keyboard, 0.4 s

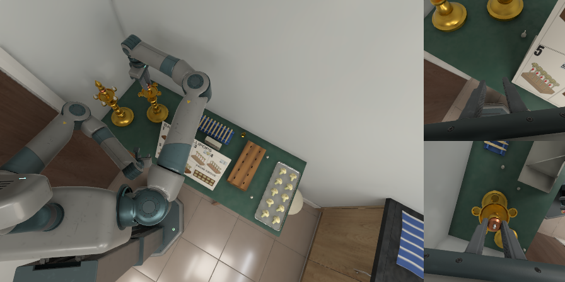R -267 900 631, 0 100 0, -29 0 -96, 31. L -301 1141 303, -7 87 49, 99 0 14, 39. Base. Camera 1227, 8 94 34, 100 -9 0

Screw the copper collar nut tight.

R> z13
